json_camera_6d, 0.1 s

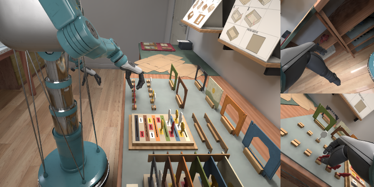R -28 -37 898, 0 87 49, 100 -3 4, 14, tips 15 32 124, 21 62 126, 4 61 125. L -359 -70 1312, -7 87 49, -97 5 -22, 96, tips 15 12 123, 21 -106 124, 4 -106 125. Base. Camera 1317, 5 -87 -49
{"right": {"position": [-0.028, -0.037, 0.898], "rotation": [-0.050, -0.491, 0.870, 0.999, -0.028, 0.042], "gripper": 0.014, "thumb": [0.015, 0.032, 0.124], "index": [0.021, 0.062, 0.126], "middle": [0.004, 0.061, 0.125]}, "left": {"position": [-0.359, -0.070, 1.312], "rotation": [0.214, 0.488, -0.846, -0.975, 0.049, -0.218], "gripper": 0.096, "thumb": [0.015, 0.012, 0.123], "index": [0.021, -0.106, 0.124], "middle": [0.004, -0.106, 0.125]}, "base": [0.000, 0.000, 0.000]}

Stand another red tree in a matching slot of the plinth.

{"right": {"position": [-0.028, -0.037, 0.897], "rotation": [-0.050, -0.491, 0.870, 0.999, -0.027, 0.041], "gripper": 0.010, "thumb": [0.015, 0.036, 0.124], "index": [0.021, 0.058, 0.126], "middle": [0.004, 0.058, 0.125]}, "left": {"position": [-0.359, -0.070, 1.312], "rotation": [0.214, 0.488, -0.846, -0.975, 0.049, -0.218], "gripper": 0.096, "thumb": [0.015, 0.012, 0.123], "index": [0.021, -0.106, 0.124], "middle": [0.004, -0.106, 0.125]}, "base": [0.000, 0.000, 0.000]}
